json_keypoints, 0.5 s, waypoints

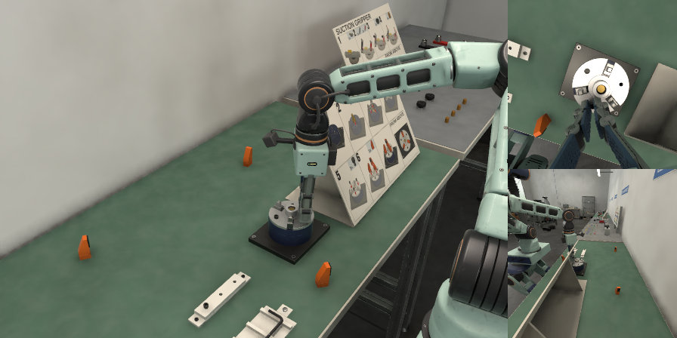R 413 -105 934, 1 1 -100, 60 -80 0, 8. Base. Camera -5 614 1573, 51 -67 -54, -79 -61 0
{"arm": {"points": [412.2, -105.8, 1054.0, 404.9, -93.8, 934.1, 421.5, -115.9, 934.0]}, "base": [0.0, 0.0, 0.000]}

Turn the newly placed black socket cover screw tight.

{"arm": {"points": [411.1, -106.8, 1053.0, 416.4, -97.1, 933.1, 406.6, -114.7, 932.9]}, "base": [0.0, -0.1, 0.000]}
